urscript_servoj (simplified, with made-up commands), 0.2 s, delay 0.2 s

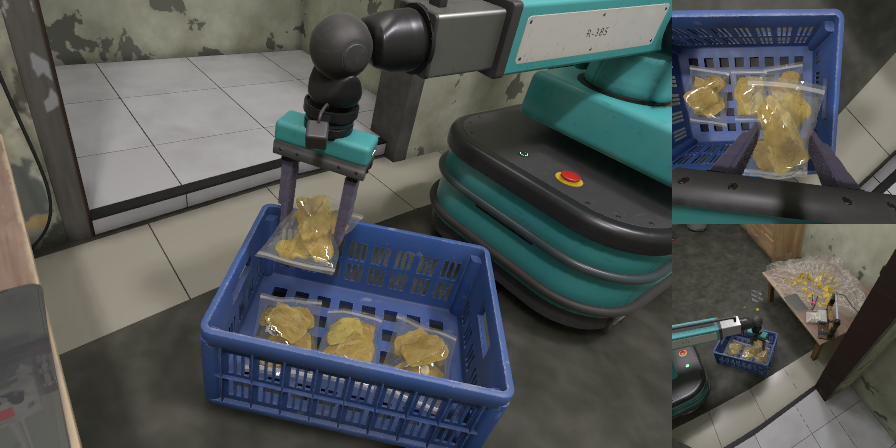R joints 7 85 88 -1 -84 -44, 656 -85 217, 2 -2 -100, 59 -81 3, 74. Torso joints 13. Camera 980 354 633, -52 -62 -59, -82 56 13
servoj([0.1288, 1.4913, 0.088, -0.0225, -1.4712, -0.7613])
rq_move(107)
set_torso([0.013])

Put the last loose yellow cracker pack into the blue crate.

servoj([-0.0021, 1.4278, 0.056, -0.0134, -1.4151, -0.7950])
rq_move(108)
